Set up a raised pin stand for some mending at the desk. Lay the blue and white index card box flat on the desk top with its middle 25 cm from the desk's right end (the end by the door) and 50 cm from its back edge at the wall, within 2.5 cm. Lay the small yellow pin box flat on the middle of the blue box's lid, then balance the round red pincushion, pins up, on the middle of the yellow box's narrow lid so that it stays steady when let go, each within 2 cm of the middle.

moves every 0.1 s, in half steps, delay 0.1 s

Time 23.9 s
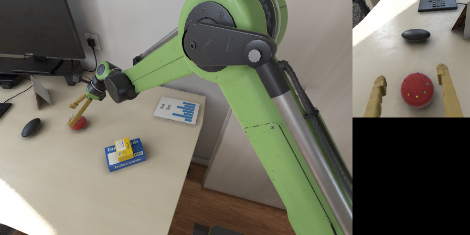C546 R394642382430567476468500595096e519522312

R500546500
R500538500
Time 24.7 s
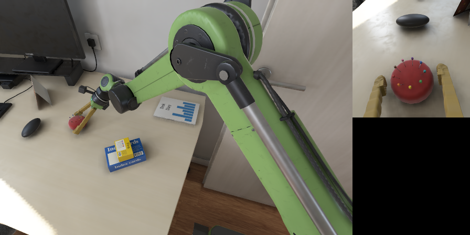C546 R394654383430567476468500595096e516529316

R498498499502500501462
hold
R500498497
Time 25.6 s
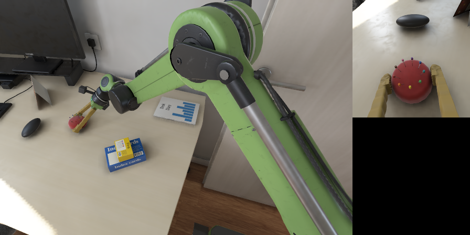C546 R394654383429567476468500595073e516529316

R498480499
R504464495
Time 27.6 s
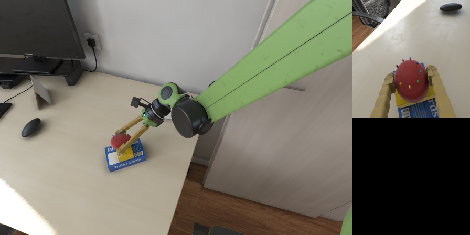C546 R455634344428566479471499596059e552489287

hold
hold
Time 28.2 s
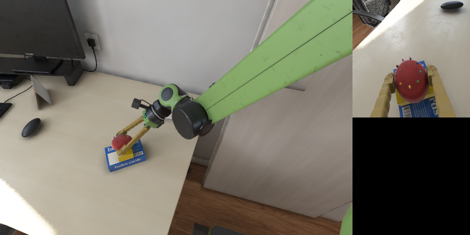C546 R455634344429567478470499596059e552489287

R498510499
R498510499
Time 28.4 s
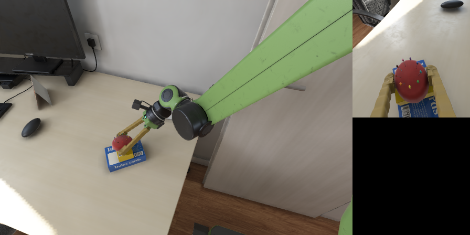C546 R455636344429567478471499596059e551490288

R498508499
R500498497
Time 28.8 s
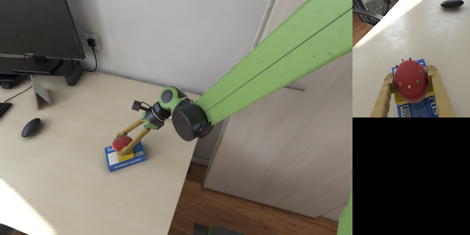C546 R455637344429567479470499596060e551490289

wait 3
R498498499500500500536
hold
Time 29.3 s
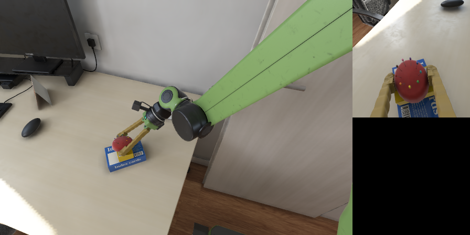C546 R455637344429567478470499596060e551490289

hold
hold
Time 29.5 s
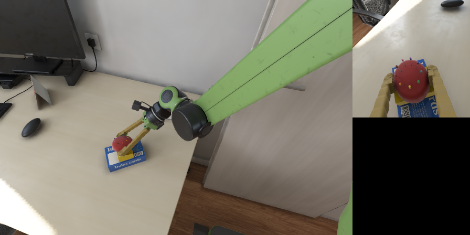C546 R455637344429567478470500596065e551490289

hold
hold
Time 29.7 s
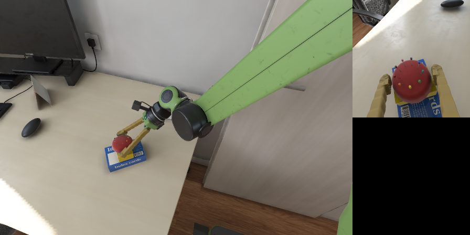C546 R455637344429567478470500596082e551490289

hold
hold
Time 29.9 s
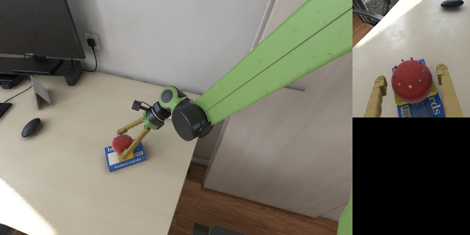C546 R455637344429567478470500596096e551490289

hold
R504490501
R512476501
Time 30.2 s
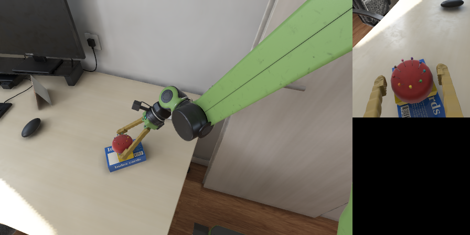C546 R455637344429567478470500596096e551490289

R520458503
R531444506
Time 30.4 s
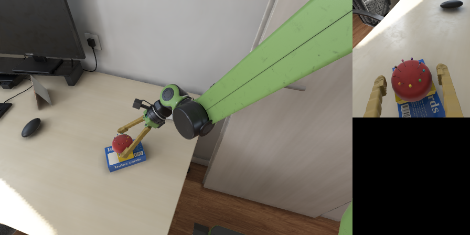C546 R457634344429567478470500596096e552489287

R543432511
R551428512
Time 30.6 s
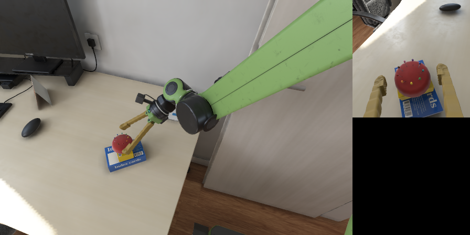C546 R460629345429567478470500596096e557486283

R550436511
R540450511
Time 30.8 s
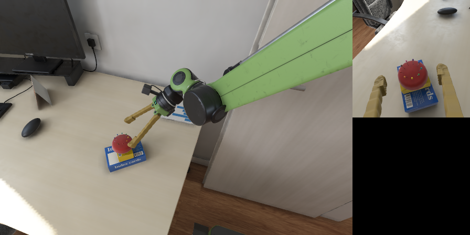C546 R466621347429567478470500595096e563483277

R529462508
R520474503
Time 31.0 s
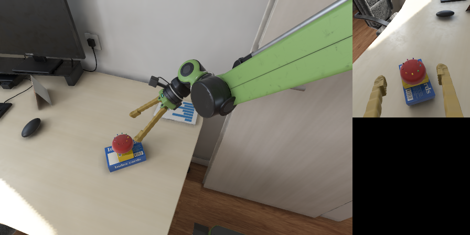C546 R469616348429567478470500596096e567481273

R510486500
hold
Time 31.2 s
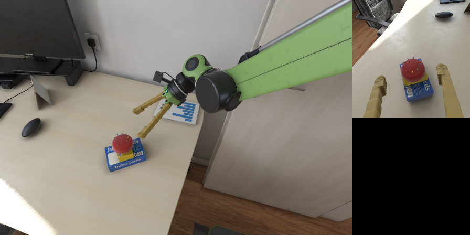C546 R473612349429567478470500596096e569480271

hold
hold
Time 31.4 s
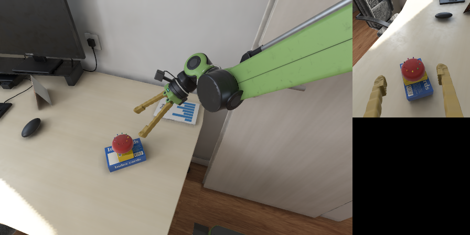C546 R473612349429567478470500596096e570480270

hold
hold
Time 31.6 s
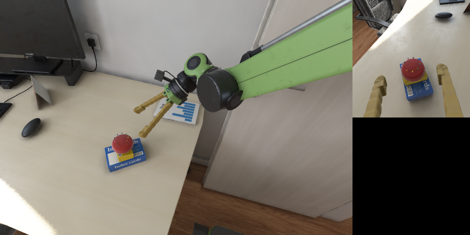C546 R473612349429567478470500596096e569480270

hold
hold
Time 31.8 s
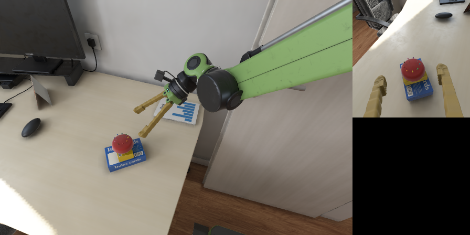C546 R473612349429567478470500596096e569480270

hold
hold
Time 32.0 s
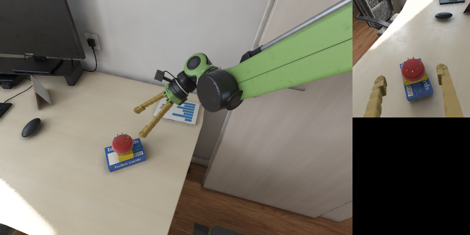C546 R473612349429567478470500596096e569480270

done
